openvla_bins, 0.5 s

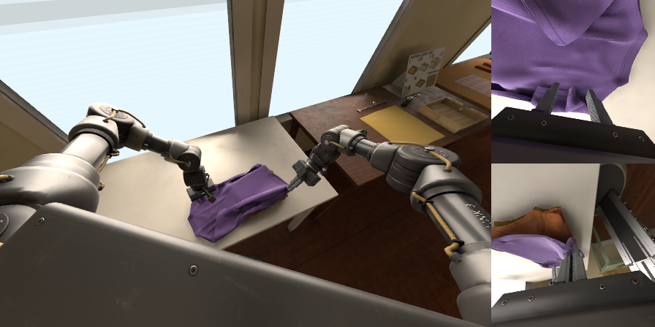R 198 107 727, -56 71 43, 44 69 -57, 3. L -189 168 784, 0 59 81, -86 41 -30, 52. Base. Head 14 54. Camera 788, 0 -58 -81

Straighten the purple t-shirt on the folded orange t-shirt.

128 128 128 128 128 128 7 165 143 109 128 128 128 120 128 128 128 128 128
